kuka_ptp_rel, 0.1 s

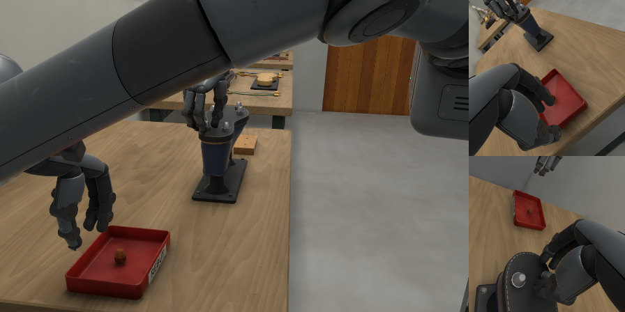R joints 125 43 -123 112 126 -12 -5, 518 49 177, -1 0 -100, 36 93 0, 26, tips 16 26 123, 25 68 125, 6 68 124, -13 40 66. L joints 73 89 -107 66 -24 75 64, 511 452 135, 0 0 -100, -9 100 0, 30, tips 17 -24 123, 26 -70 125, 6 -70 125, -13 -40 67. Torso joints 649. Base. Camera 165 837 416, 33 -88 -34, -93 -35 2

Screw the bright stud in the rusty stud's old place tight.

R: PTP_REL {A1 -7.25, A2 0.74, A3 8.61, A4 -4.14, A5 2.04, A6 -9.31, A7 -12.28}
R: GRIP(25.8)
L: PTP_REL {A1 -0.09, A2 0.01, A3 -0.01, A4 -0.17, A5 0.12, A6 0.13, A7 -0.19}
L: GRIP(30.3)
